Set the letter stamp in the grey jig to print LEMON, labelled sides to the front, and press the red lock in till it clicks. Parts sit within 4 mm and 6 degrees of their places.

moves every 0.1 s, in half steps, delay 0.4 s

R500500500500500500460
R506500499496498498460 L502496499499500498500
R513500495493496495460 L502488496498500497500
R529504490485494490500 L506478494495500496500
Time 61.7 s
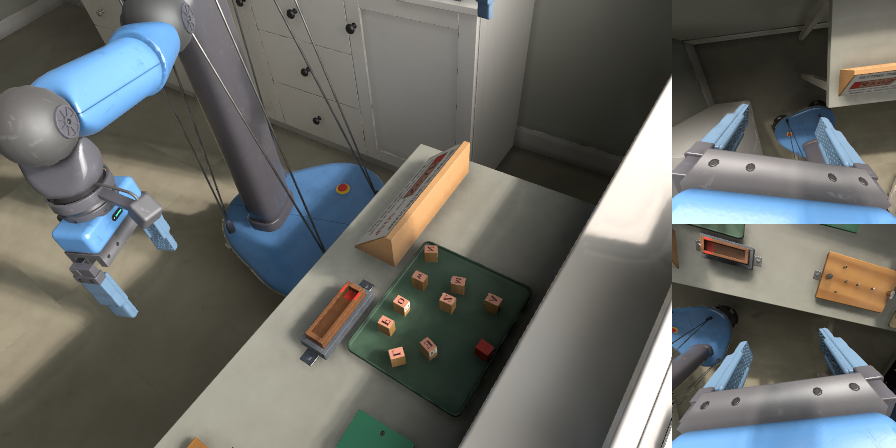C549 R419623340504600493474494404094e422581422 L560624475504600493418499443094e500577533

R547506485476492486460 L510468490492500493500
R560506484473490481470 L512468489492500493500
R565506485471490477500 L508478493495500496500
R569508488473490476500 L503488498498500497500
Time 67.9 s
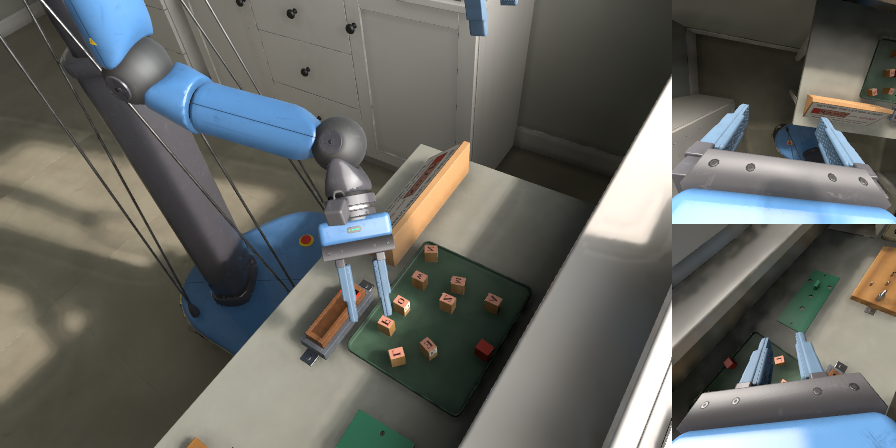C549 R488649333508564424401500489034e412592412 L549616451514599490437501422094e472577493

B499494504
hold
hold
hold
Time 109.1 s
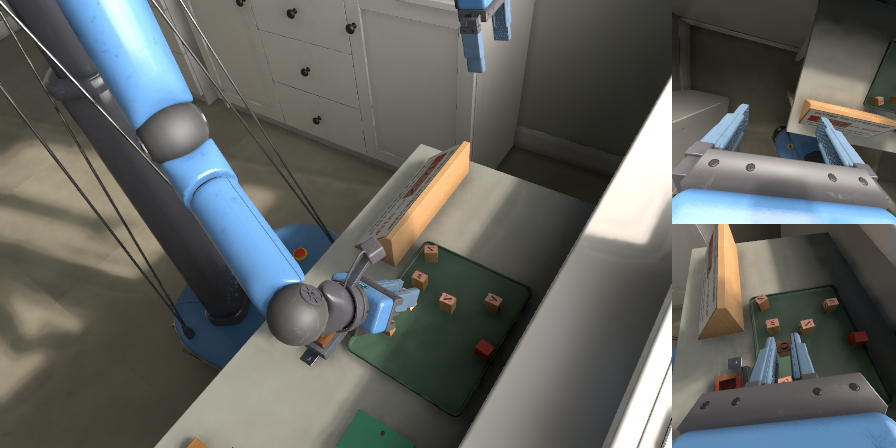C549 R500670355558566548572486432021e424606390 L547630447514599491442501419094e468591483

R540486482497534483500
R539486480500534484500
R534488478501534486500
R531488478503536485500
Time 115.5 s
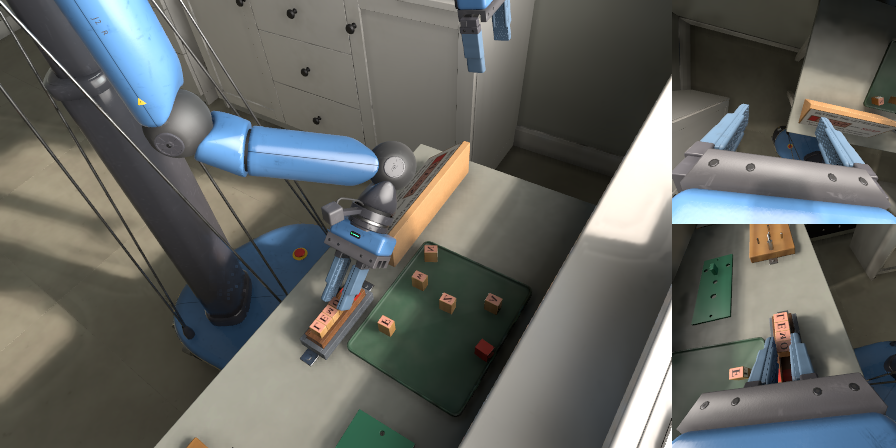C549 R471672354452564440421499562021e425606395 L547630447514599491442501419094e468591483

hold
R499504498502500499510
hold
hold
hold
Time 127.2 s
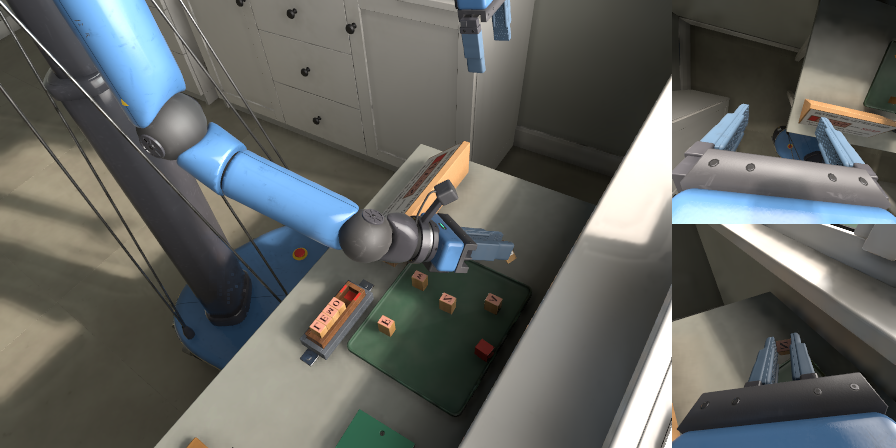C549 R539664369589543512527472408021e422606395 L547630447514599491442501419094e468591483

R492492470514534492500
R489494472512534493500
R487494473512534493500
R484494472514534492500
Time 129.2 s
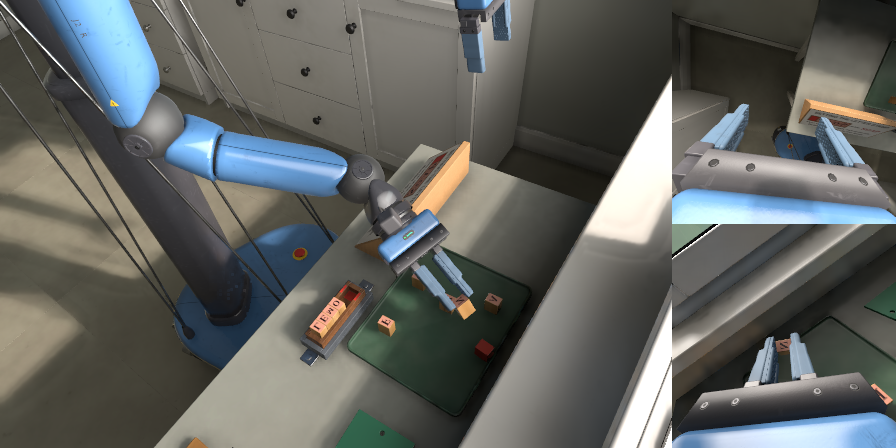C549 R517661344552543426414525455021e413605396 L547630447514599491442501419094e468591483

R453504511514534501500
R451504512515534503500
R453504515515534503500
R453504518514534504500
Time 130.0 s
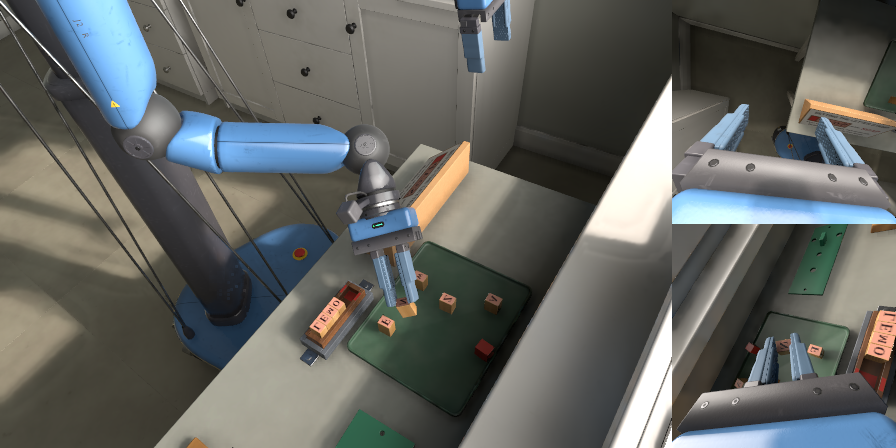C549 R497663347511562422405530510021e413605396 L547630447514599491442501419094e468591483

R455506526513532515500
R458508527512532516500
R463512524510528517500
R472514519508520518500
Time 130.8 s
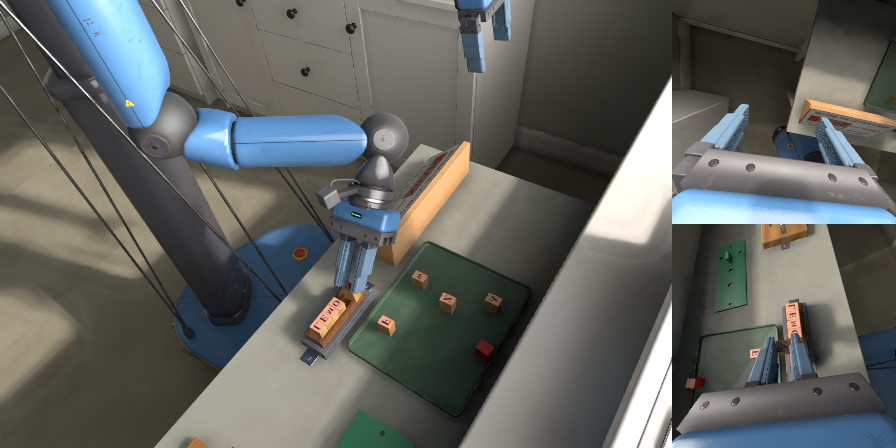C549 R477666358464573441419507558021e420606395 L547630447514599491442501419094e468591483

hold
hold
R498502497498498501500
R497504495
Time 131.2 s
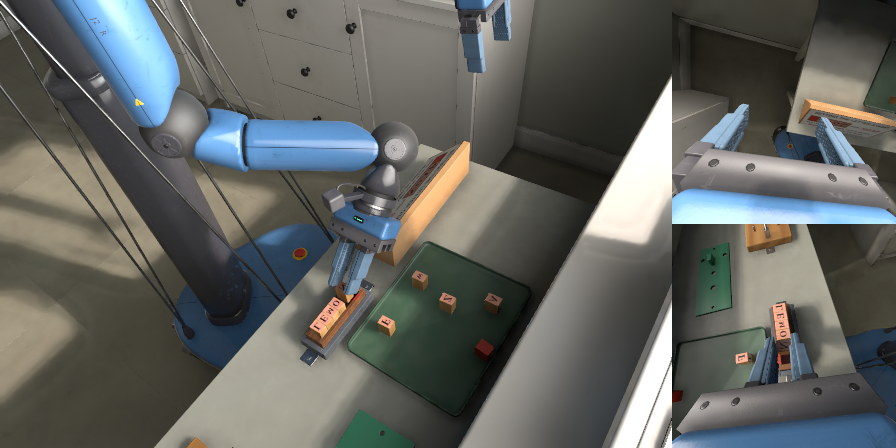C549 R475668359456571445422500563021e423606395 L547630447514599491442501419094e468591483

R497506495
R498506497
R499506498
R500506500
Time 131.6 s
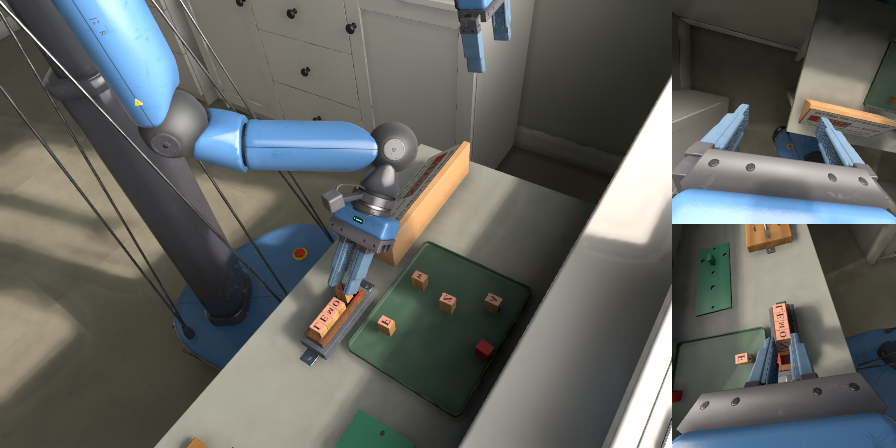C549 R474668359456571444422500562021e423606395 L547630447514599491442501419094e468591483

R499508498
R499510498
R499508498
R499506498
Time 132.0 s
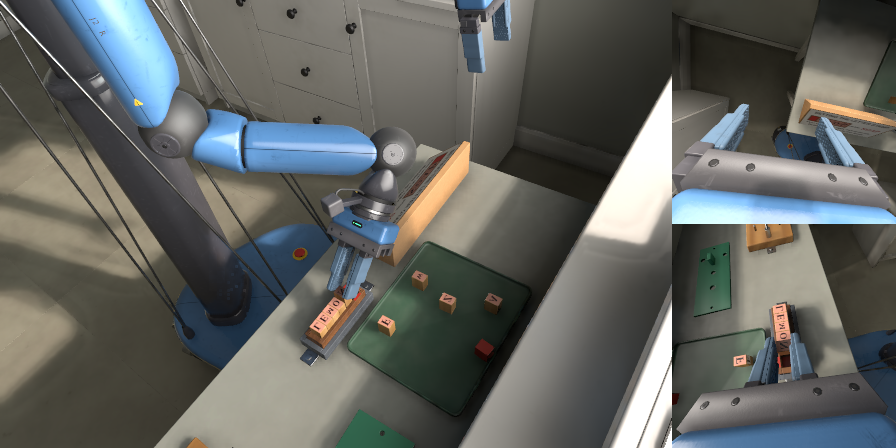C549 R474670358456570444421500562021e423606395 L547630447514599491442501419094e468591483

R499506498
R499506498
hold
hold
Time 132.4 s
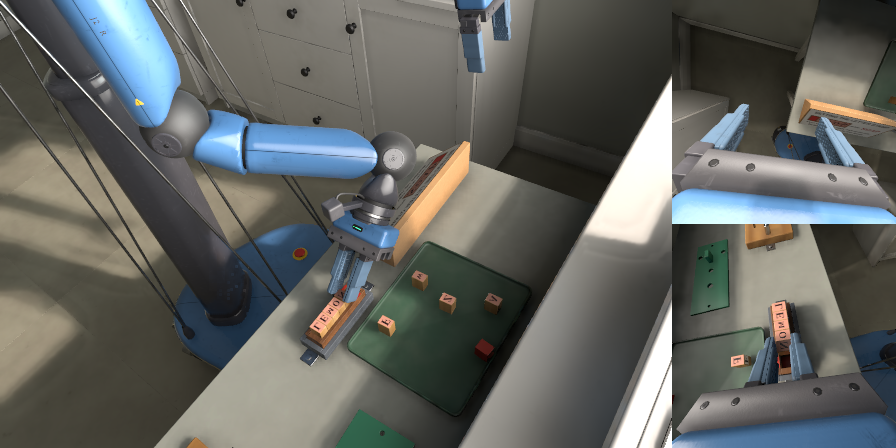C549 R474672358456570444421500562021e423606395 L547630447514599491442501419094e468591483

R499504498500500500510
hold
hold
hold
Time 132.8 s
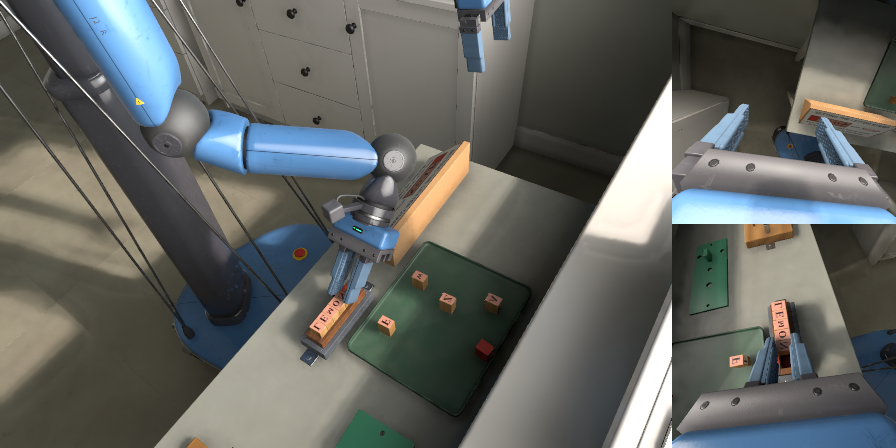C549 R474672357456570444421500562021e424606395 L547630447514599491442501419094e468591483

R500498500499500498500
R500490500500500496500
R500482500499500491500
R503460501498500480500
R506440499496498470503
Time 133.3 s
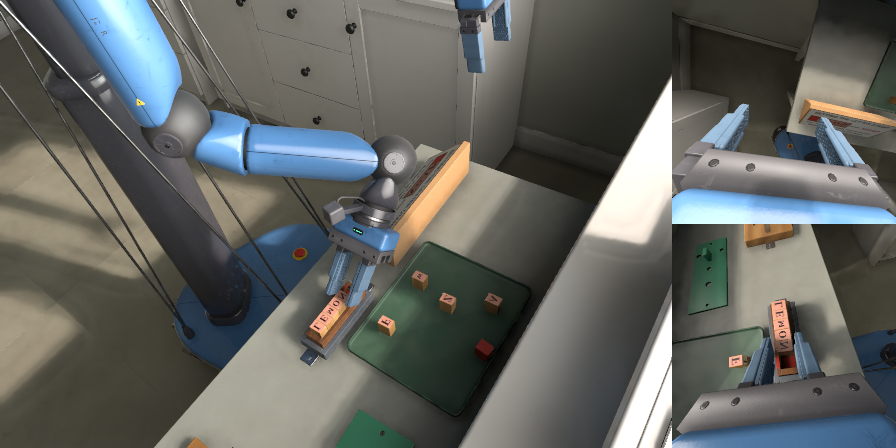C549 R474673357456570444421500562031e424606395 L547630447514599491442501419094e468591483

R510432494495494468500
R516436491492490470500
R512460493494492481500
hold
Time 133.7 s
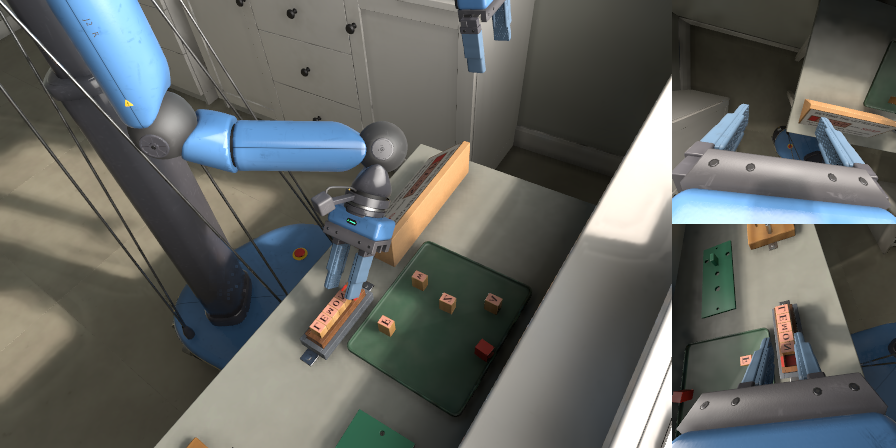C549 R474668357462573444422507562031e419606396 L547630447514599491442501419094e468591483

hold
hold
hold
hold
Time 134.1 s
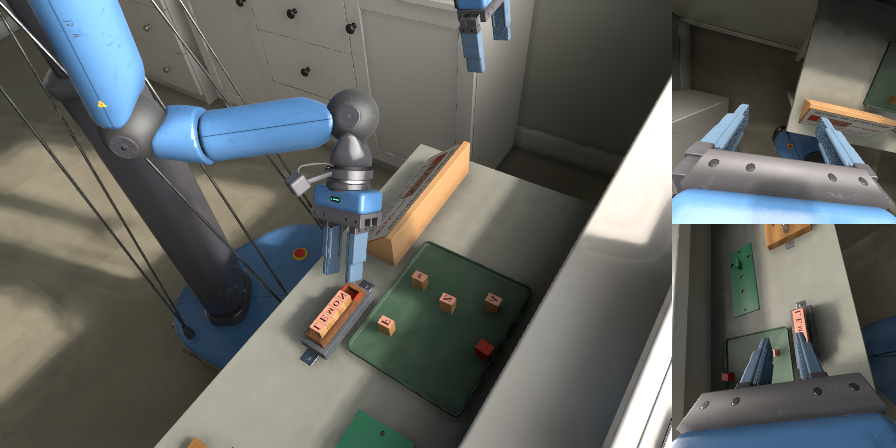C549 R477656356482577439422526557034e408605396 L547630447514599491442501419094e468591483

R513478490494490490500
R527458482486480480500
R531454478483476478500
R534458476482474480500
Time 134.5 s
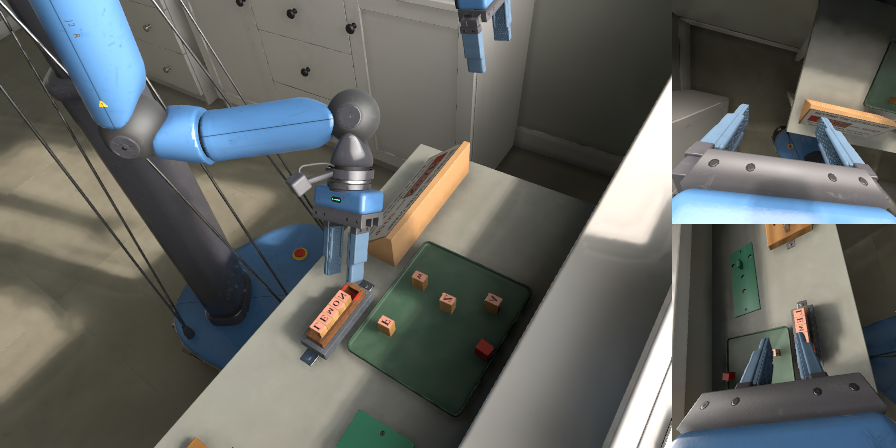C549 R477656356481577439422526557034e408605396 L547630447514599491442501419094e468591483

R536462475479472484500
R536464475476472486500
R536466475475472489500
R539468475476474491500
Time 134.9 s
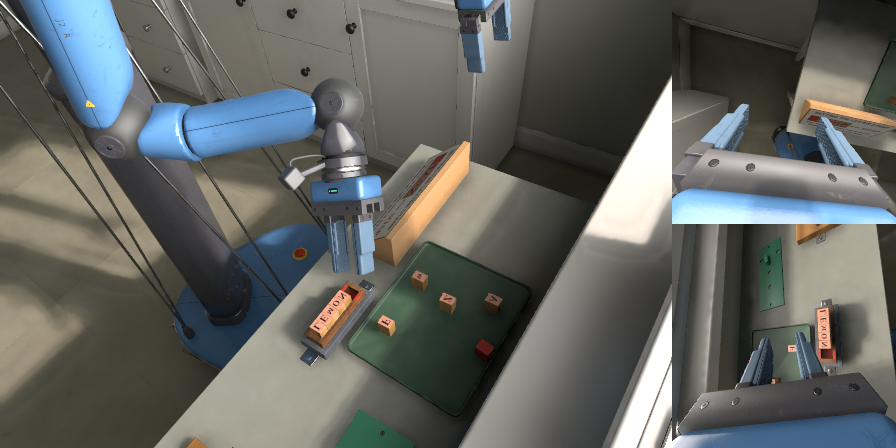C549 R482649353498573432420540544034e403604396 L547630447514599491442501419094e468591483

R537472476475474493500
R538474478475472496500
R536476479474472499500
R536478479472474500500
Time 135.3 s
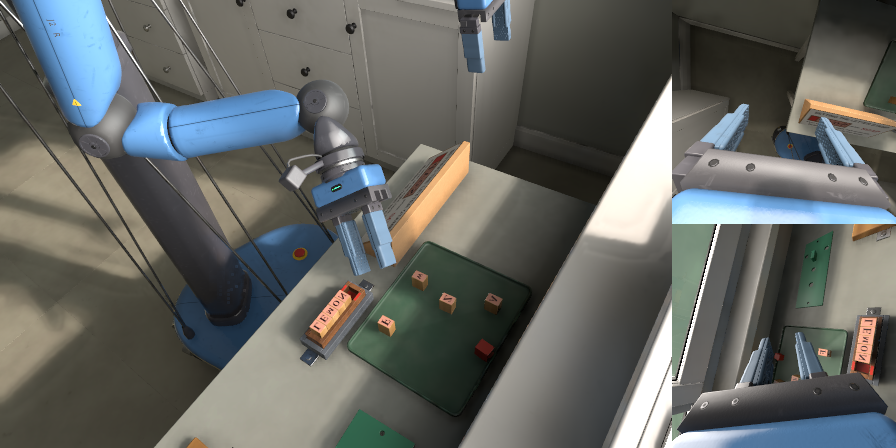C549 R491640346523558422418555516034e398603397 L547630447514599491442501419094e468591483

R537480481473474502500
R537482484474474503500
R536484486474474503500
R536486486473474506500
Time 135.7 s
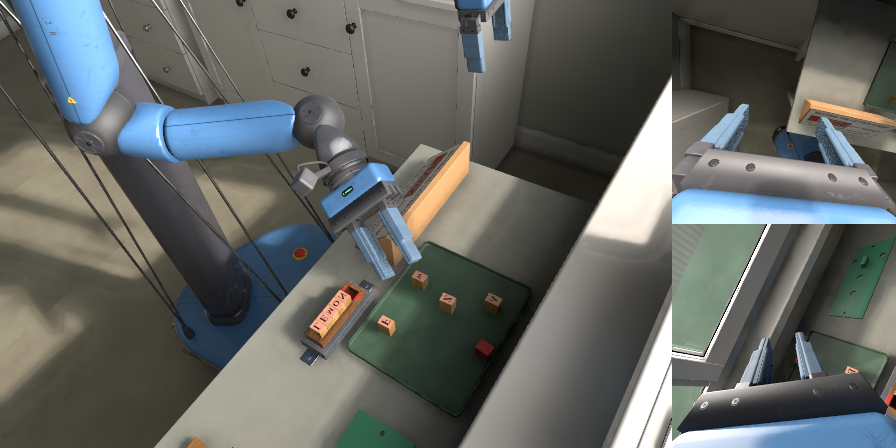C549 R500634341541541419419557487034e396602398 L547630447514599491442501419094e468591483

R534488487474474508500
R533490490474474508500
R533494493474474508500
R533496493475474509500
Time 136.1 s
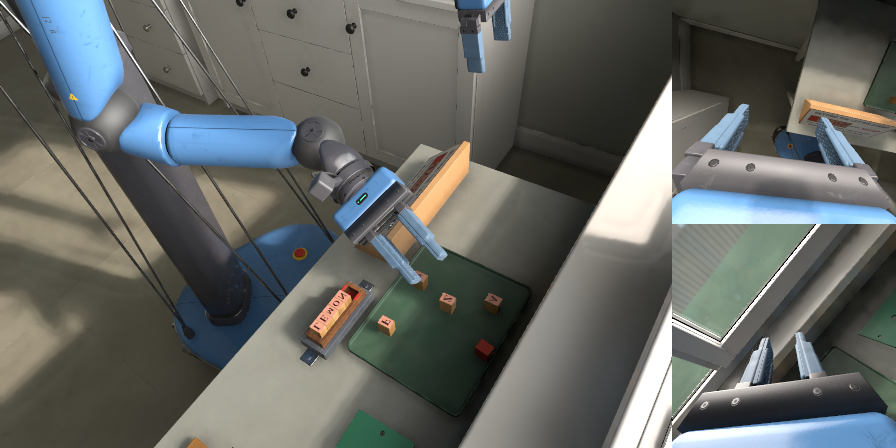C549 R507631338555528421422551464034e397603400 L547630447514599491442501419094e468591483

R531498494476474511500
R529498495477474513500
R526500497477474513500
R524504498477474513500
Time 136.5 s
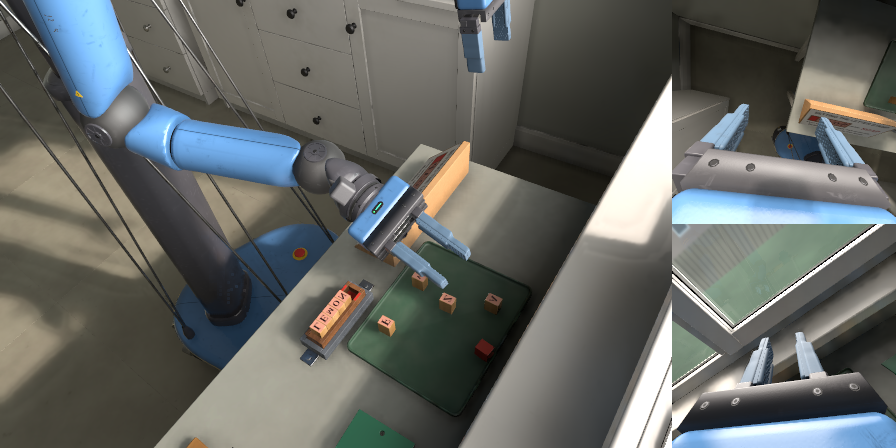C549 R516629336570516431430534437034e400603402 L547630447514599491442501419094e468591483

R522506499477476513500
R521506500480478514500
R519510501483476514500
R519514501482474517500
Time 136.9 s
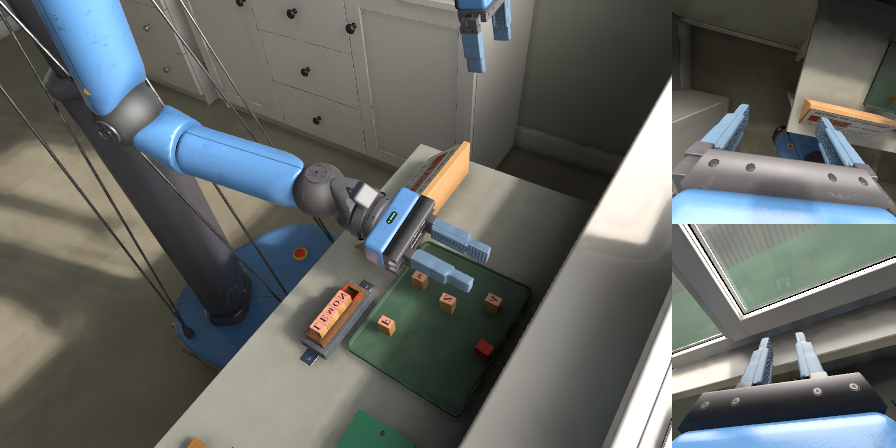C549 R522629335582512444442515420034e404604403 L547630447514599491442501419094e468591483

R517518502482474517500
R517516502482474517500
R514518501483472519500
R510522501483472519500
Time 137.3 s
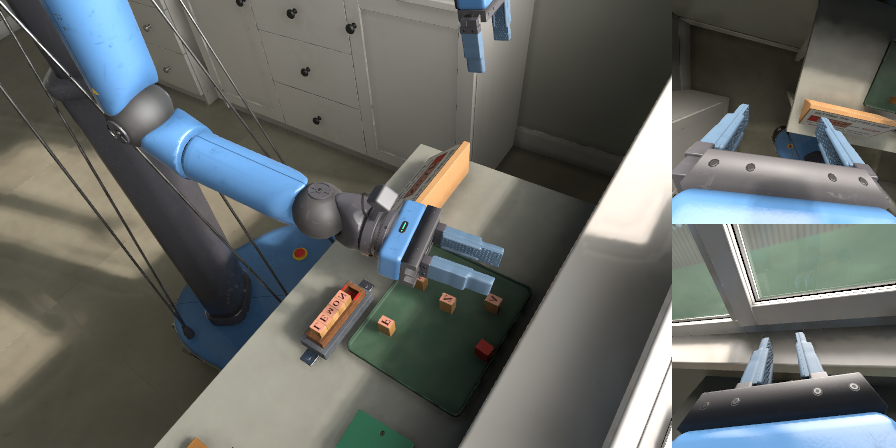C549 R527631335590514458458496409034e409605403 L547630447514599491442501419094e468591483

R508524502484472521500
R508526502486472520500
R505528501489472520500
R504532502490472522500
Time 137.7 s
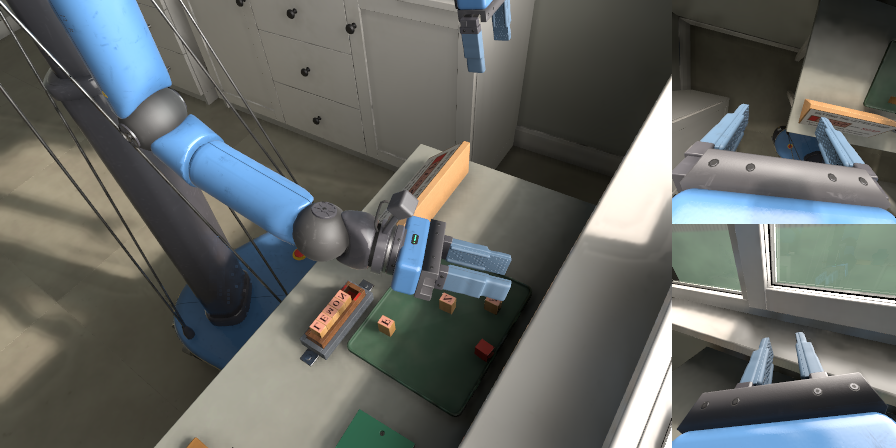C549 R530635335594522475479479404034e414605400 L547630447514599491442501419094e468591483

R501534502490472522500
R499538503492472523500
R497540502495472524500
R497542502498472524500
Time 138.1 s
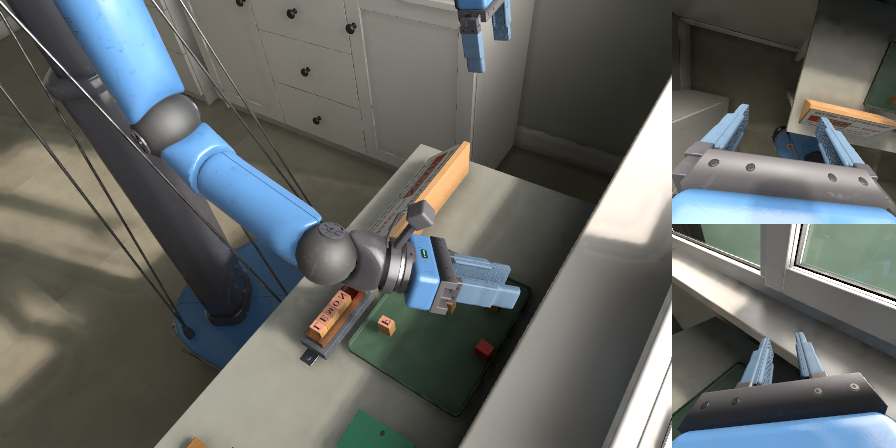C549 R532641335594535492504467406034e420606396 L547630447514599491442501419094e468591483

R494546501501472525500
R491550501504474528500
R492556502509476527500
R492558502515478526500
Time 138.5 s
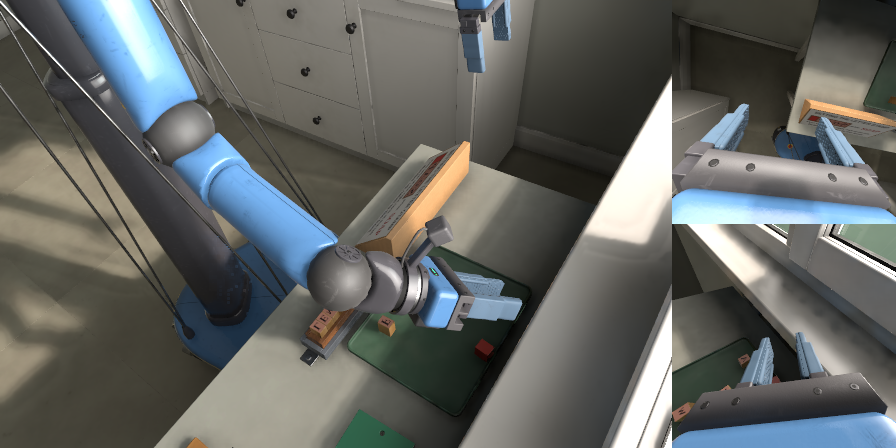C549 R531650336586550510531465411034e427605389 L547630447514599491442501419094e468591483

R492556502518484527500
R493550504518490524500
R496538505517494518500
R497522502511498512500
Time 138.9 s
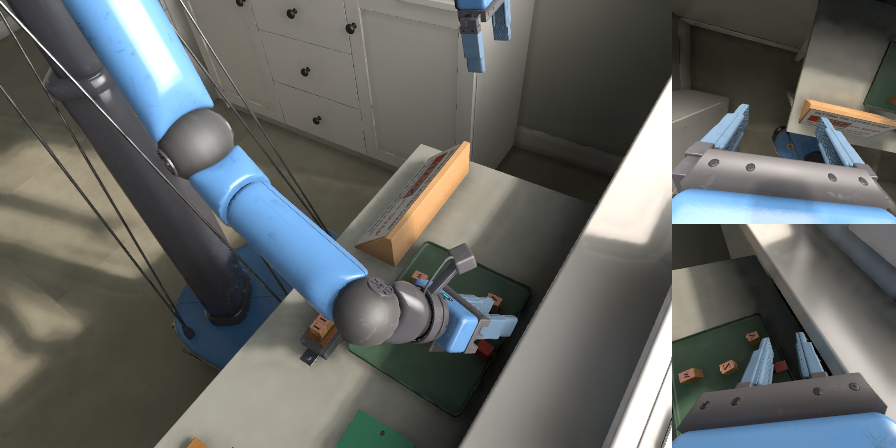C549 R530662336570565529553478418034e436603379 L547630447514599491442501419094e468591483

R497508502
R497502502501500502500
hold
hold
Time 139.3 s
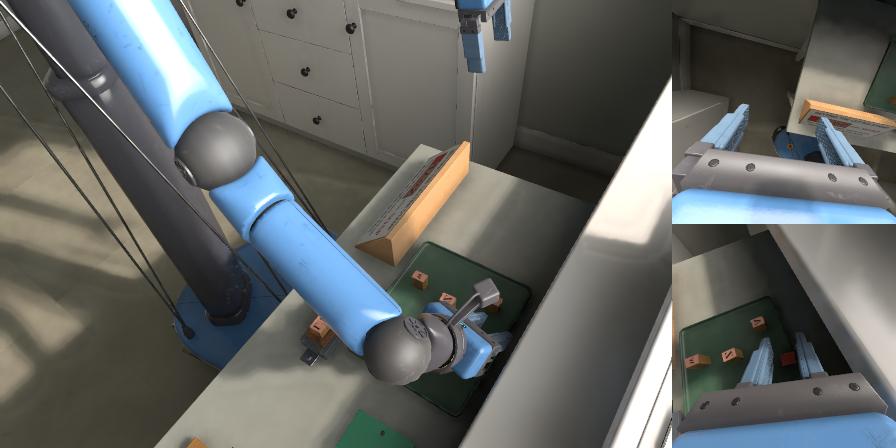C549 R529672337557570542561498421034e446597367 L547630447514599491442501419094e468591483

R502500499
R503506498
R505512497
R503516498
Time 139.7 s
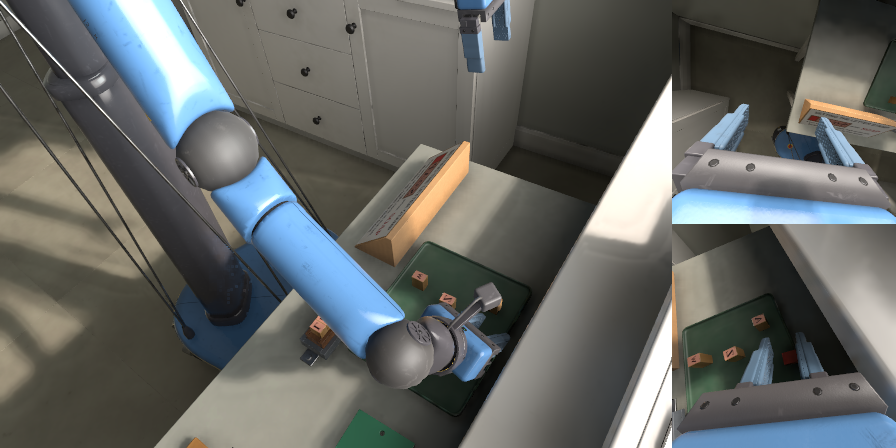C549 R528673337556571543561500421034e447596365 L547630447514599491442501419094e468591483

R500518500
R498514501
R500508500
R500504500
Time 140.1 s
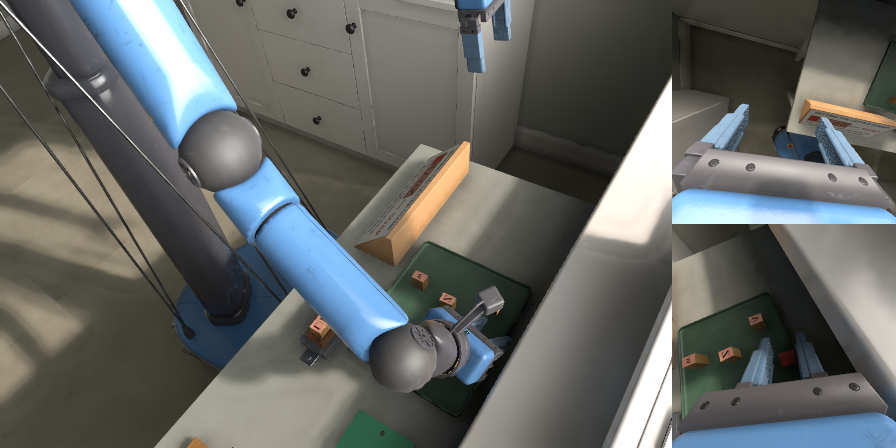C549 R529675337556571543561500421034e449595364 L547630447514599491442501419094e468591483

hold
hold
R500500500500500500466
hold
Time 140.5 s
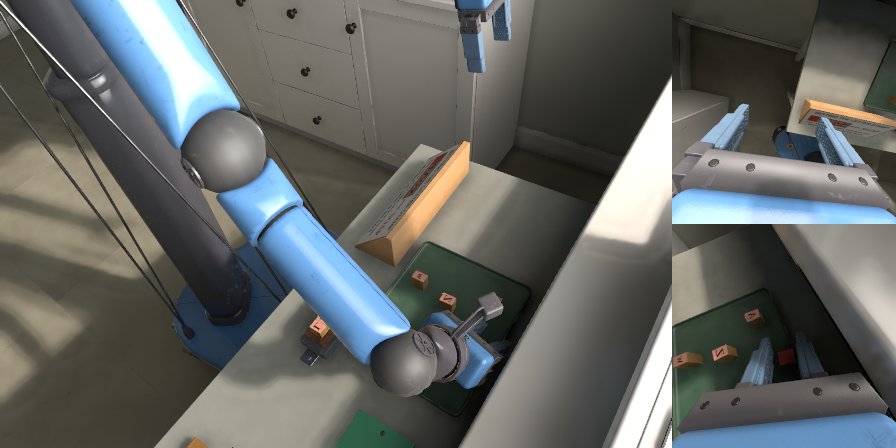C549 R529678337556571543561500421034e450594362 L547630447514599491442501419094e468591483

hold
hold
hold
hold
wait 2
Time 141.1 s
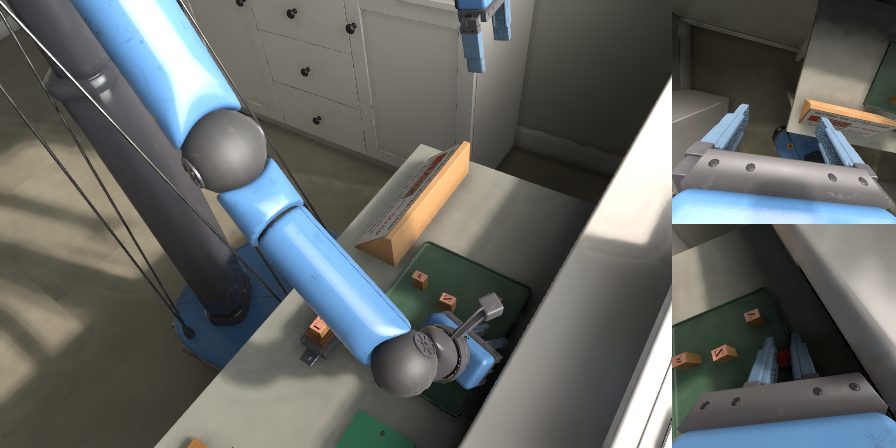C549 R529678337556571543561500421021e451594362 L547630447514599491442501419094e468591483

R498492501
R497482502
R482468513500498500500
R459456526500494500500
R433458541500490500500
R417464552500488500500
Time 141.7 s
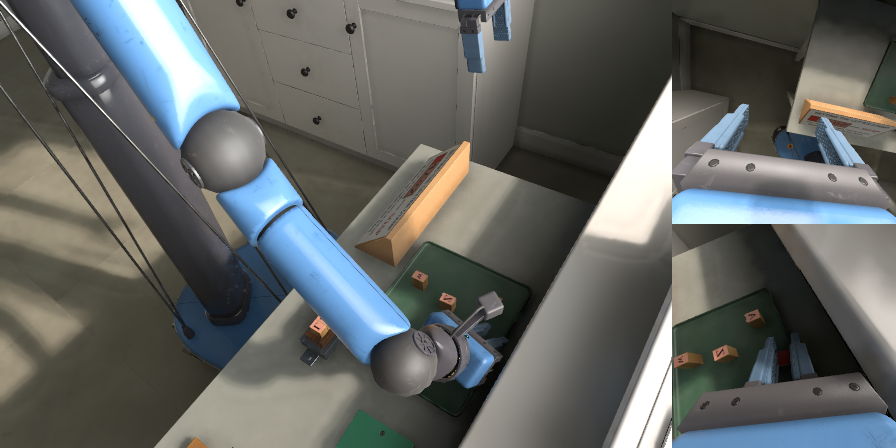C549 R529677337556571543561500421021e450594362 L547630447514599491442501419094e468591483

R408472557502486499500
R407480558502486499500
R406486561503486501500
R406492561501486502500
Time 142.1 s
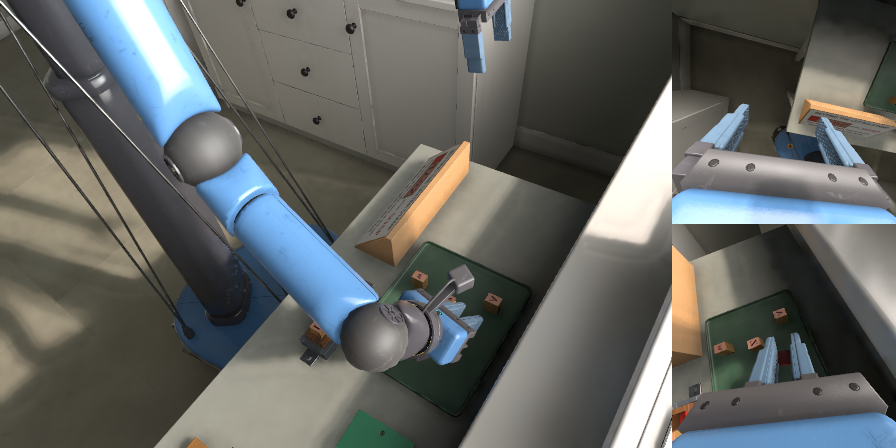C549 R518668343554571545565499424021e440601373 L547630447514599491442501419094e468591483

R410502556500486500500
R417510552500486500500
R439518538501490502500
R465522523501494502500
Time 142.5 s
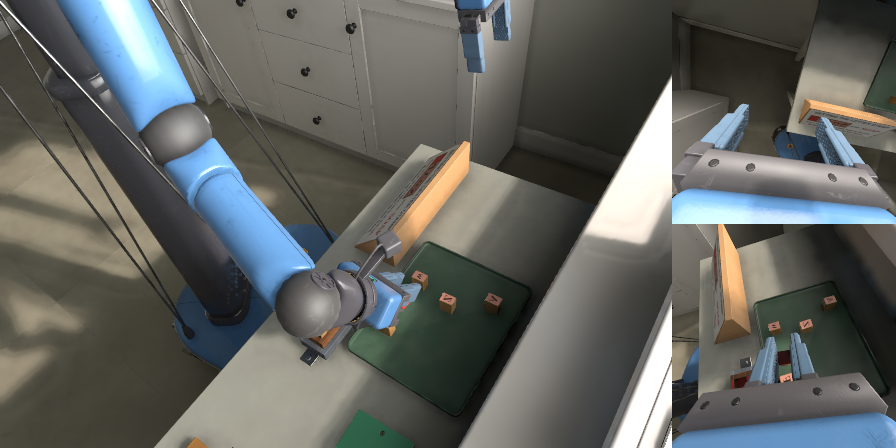C549 R497664356549571551572500431021e425605388 L547630447514599491442501419094e468591483

R483520510
R497514502
R500506500
hold
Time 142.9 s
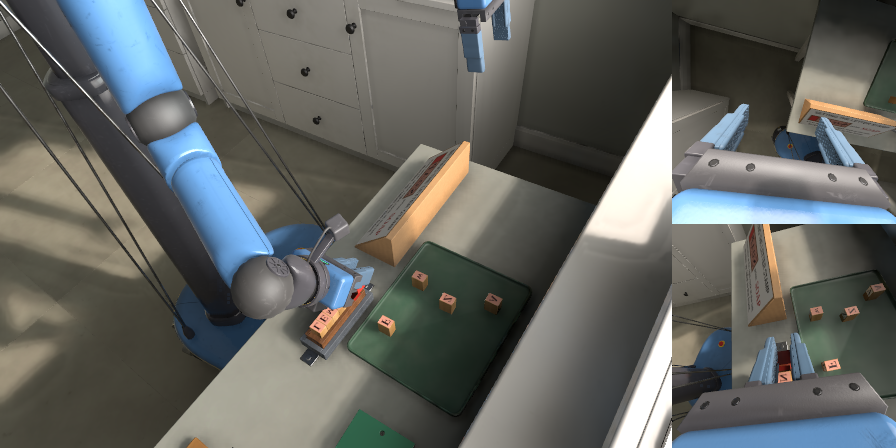C549 R482667365544571555578500437021e418606400 L547630447514599491442501419094e468591483

hold
R494502497501498497500
R492504493
R494504494
